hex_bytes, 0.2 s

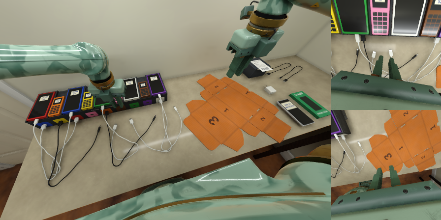R 230 233 309, 1 100 0, 96 -1 28, 21. L -204 380 286, 0 100 1, 100 0 8, 17. Base. Camera 1266, 0 83 56, 100 0 0

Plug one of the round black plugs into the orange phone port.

800800800800800800CFB7E2AB68508087FE972D8F800800800
